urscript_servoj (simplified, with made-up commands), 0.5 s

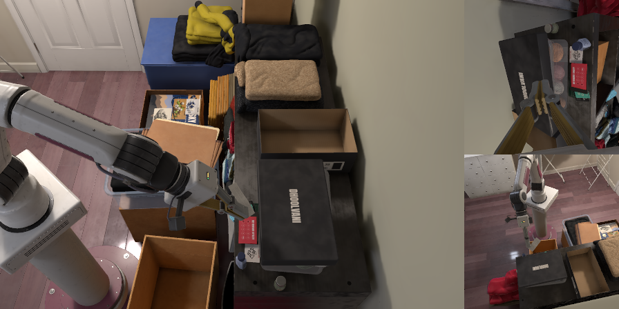R joints 67 18 87 21 36 54, 331 -596 1169, 44 -52 -73, -54 50 -68, 1. Camera 15 -852 1958, 44 39 -81, 66 -75 0
servoj([1.1760, 0.3058, 1.5211, 0.3695, 0.6213, 0.9485])
rq_move(254)

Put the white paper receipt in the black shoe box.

servoj([0.9180, 0.3892, 1.3185, 0.0584, 0.7244, 1.3103])
